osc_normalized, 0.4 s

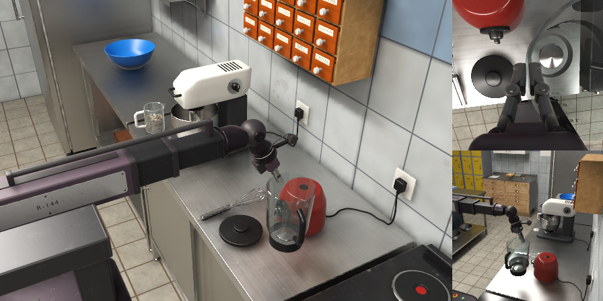R 40 -762 271, -10 -43 -90, -99 6 8, 3. Camera -845 -122 1074, 74 -39 -54, -47 -88 0

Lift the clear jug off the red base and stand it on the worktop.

[0.002, 0.000, -0.252, 0.000, 0.000, 0.000, 0.99]
